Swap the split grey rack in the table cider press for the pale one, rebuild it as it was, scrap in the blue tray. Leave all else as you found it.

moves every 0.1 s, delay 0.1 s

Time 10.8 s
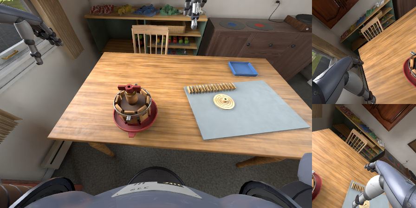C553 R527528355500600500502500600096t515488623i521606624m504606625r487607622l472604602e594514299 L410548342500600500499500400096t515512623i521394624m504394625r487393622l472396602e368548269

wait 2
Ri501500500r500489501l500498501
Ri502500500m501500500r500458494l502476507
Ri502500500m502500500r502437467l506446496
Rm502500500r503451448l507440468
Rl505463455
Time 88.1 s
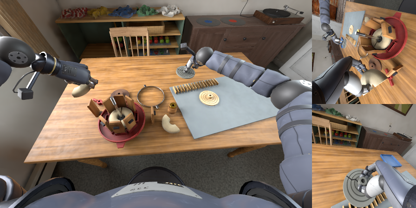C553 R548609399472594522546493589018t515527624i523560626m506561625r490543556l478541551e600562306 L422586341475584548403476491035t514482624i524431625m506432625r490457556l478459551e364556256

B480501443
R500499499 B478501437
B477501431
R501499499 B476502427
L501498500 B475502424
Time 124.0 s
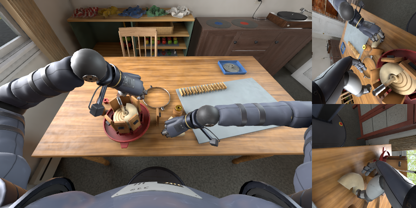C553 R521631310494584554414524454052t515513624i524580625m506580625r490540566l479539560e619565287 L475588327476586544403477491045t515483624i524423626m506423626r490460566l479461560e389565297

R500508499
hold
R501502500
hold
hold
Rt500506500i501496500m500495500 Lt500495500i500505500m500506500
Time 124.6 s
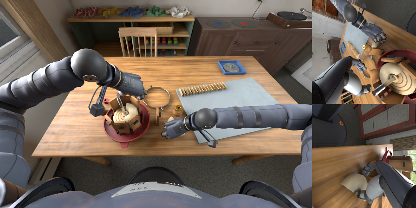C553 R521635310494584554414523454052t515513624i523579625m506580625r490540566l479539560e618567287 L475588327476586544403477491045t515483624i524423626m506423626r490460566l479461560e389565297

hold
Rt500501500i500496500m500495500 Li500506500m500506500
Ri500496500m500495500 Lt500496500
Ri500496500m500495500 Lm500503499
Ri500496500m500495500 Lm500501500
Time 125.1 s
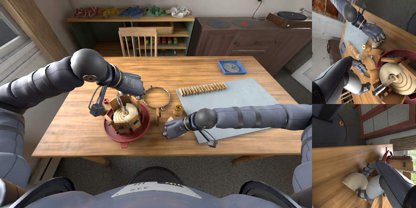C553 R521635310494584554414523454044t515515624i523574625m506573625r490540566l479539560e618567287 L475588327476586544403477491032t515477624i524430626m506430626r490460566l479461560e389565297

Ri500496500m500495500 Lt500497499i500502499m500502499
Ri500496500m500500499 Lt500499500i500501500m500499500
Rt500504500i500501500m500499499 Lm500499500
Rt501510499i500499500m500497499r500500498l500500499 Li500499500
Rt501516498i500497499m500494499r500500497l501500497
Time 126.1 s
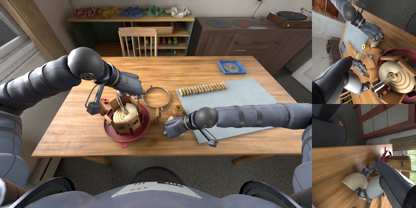C553 R521633310494584554414524454038t516517624i523571625m507569625r491540561l480539555e618566287 L472588328477588542403478492030t515475624i524431625m506430625r490460566l479461560e387565295

R499456499500503500500l500500498e503475502 L459499510490500495500
R499450499500504499500t500513498i500494499r499500497l500500498e503474502 L452500511489500494500
R499448500500505499500t500515498m500493498r499501498l500501498e500472503 L450500512488500493500
R500448500500506500500i499493499 L450500513488500493500
R499448500500506500500l500501499 L450505513488500494500
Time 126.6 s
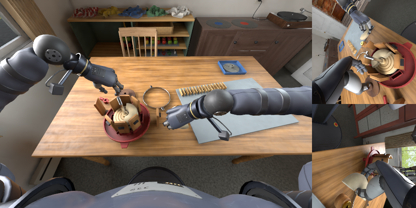C553 R521607310498584554411524460038t516517625i524571625m506569625r490540558l479540552e620553288 L449589333487596524401488495030t515475624i524431625m506430625r490460566l479461560e374563278

R498448500500505500500m500492497r500501499l500501499 L451512513488500494500
R493449501500505500500e490468506 L456519511489500494500
R484451503500507499500e482466515 L464525509490501495500
R473458504500507499500t499514497r500502499l500501500e470469524 L474528507492501497500
R462468506500507500500e459470529 L485527505495500498500
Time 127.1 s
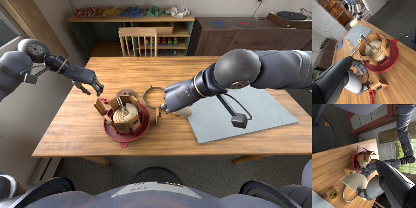C553 R516579311505584554407524471037t515517625i523570626m506568625r490541557l478541551e616536291 L425598339499600503400499497030t515475624i524431625m506430625r490460566l479461560e369564270

R454480507500507500500e450474531 L493522502
R450490506500506500500e445479529 L497514500
R448496506501506500500e443484525 L499507499
R448498507501506500500e443487520 L500502500
R448500506500505501500e444491515
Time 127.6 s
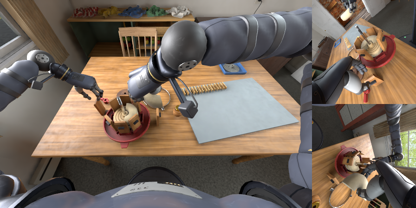C553 R490572314512584553405525483037t515517624i523570626m506568625r490543556l478542551e588523307 L423607339500600500400500497030t515475624i524431625m506430625r490460566l479461560e370566270

R448500507500505501500e445493511
R448500507501505500500e445494507
R448500507501505500500e445496503
R451503507501505501500e449500500
R456508506501505501500e455504498
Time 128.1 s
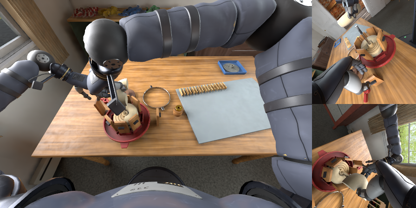C553 R461572318518584551403525492037t515517624i523570626m506568625r490543556l478542551e557519312 L423607339500600500400500497030t515475624i524431625m506430625r490460566l479461560e370567270

R468519505500504500500e465509499 L501500500
R484532503500504500500e480517503
R496537502501503501500e492529508
R501533501e498533509
R502524500e500529507
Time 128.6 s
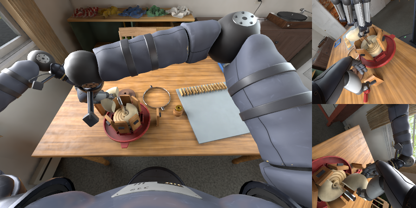C553 R450586319522584550403525500037t514517624i523570626m506568625r490543556l478542551e540527313 L423607339500600500400500497030t515475624i524431625m506430625r490460566l479461560e370567270

R501515500500501500500e501523505
R500508500
hold
Rt501514498
hold
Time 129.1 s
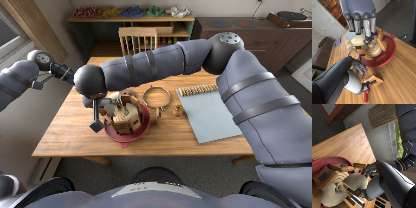C553 R450592320522584550403525501037t514517624i523570626m506568625r490543556l478542551e540537315 L423607339500600500400500497030t515475624i524431625m506430625r490460566l479461560e370567270

hold
R503503498500498500500
R505508497
R504515498500499501500e504517503
R502520499500499501500e505527504
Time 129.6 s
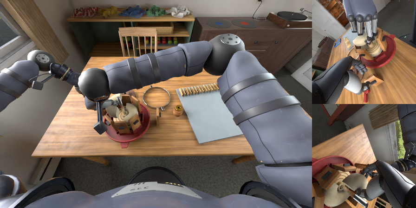C553 R451595319521584550403525499037t515517624i523570626m506568625r490543556l478542551e541538315 L423607339500600500400500497030t515475624i524431625m506430625r490460566l479461560e370567270

R501522500e503533503
R501521500e500531501 Le500500500
R500519499e501524500
R500516499e500521499
R500514499e501518499
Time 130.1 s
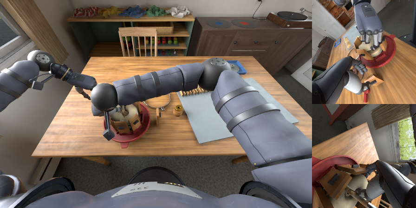C553 R451607319520584550403524498037t515517624i523570626m506568625r490543556l478542551e542553316 L423607339500600500400500497030t515475624i524431625m506430625r490460566l479461560e370567270

R501513500e500519498
R502510500e500516498
R502506500e502511499
R501503500e501508499
Re499504499
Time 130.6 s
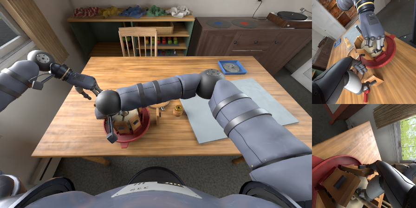C553 R452612319520584550403524498037t515517624i523570626m506568625r490543556l478542551e543562316 L423607339500600500400500497030t515475624i524431625m506430625r490460566l479461560e370566270

hold
hold
R500501499
R500502500
hold
hold
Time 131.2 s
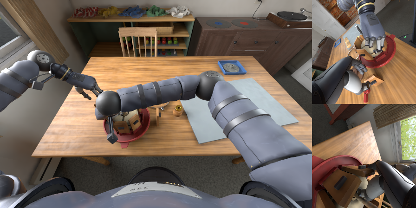C553 R452613319520584550403524498037t514517624i523570625m506568625r490543556l478542551e543564316 L423607339500600500400500497030t515475624i524431625m506430625r490460566l479461560e370567270

hold
Rt501508499i500497499m500496499 L500500500
Rt501500500i500501500m500499500
Rt500498500i500502500m500501500
Rt500497500i500503500m500503500
Rt500496500i500503500m500504500
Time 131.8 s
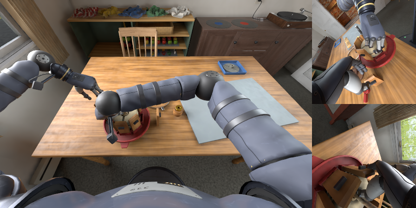C553 R452613319520584550403524498040t514516624i523571626m507570625r490543556l478542551e543563316 L423607339500600500400500497030t515475624i524431625m506430625r490460566l479461560e370567270

hold
Rt500495500
Ri500501500
R501498500t500494500
R500493500
R497482500t500493500
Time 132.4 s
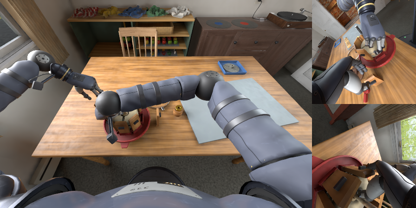C553 R452613319520584550403524498044t514515624i523575626m507573626r490543556l478542551e543563316 L423607339500600500400500497030t515475624i524431625m506430625r490460566l479461560e370567270

R494469500t500493500
R494459500t500494500e492474501
R497452500499500500500t500501500i500502500m500503500r500499502l500499501e497456502 Le500498501
R500449500497500501500t500507500r500498504l500498503e502443500
R502448500494500502500t500508500r500499503l501498506e509442497
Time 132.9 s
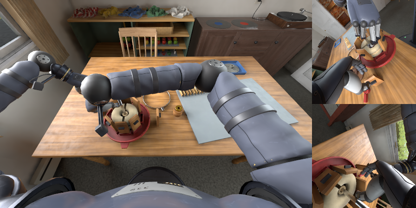C553 R449595319520584550403524498052t514508624i523575626m507574626r490543556l478542551e540551316 L423607339500600500400500497030t515475624i524431625m506430625r490460566l479461560e370566270

R510453501491501504500r500499506l500499504e519447495
R524462503490501505500l500500502e534464497
R537476504489501505500t501501500r500499505l500500502e545489501
R547490505489501504500r500500502e552506502
R551501505490501504500r500500502
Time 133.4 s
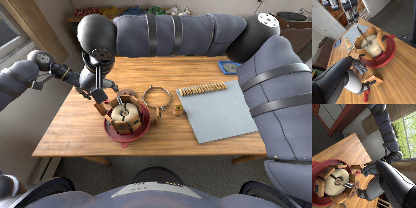C553 R459573319514592536401517496046t515516624i524577626m507576626r490540564l478540557e554529315 L423607339500600500400500497030t515475624i524431625m506430625r490460566l479461560e370566270

R551509505490501504500t500501500l501500501
R548517504489501504500
R545525504489501504500
R540531504490501503500l500499501
R536537504491501503500
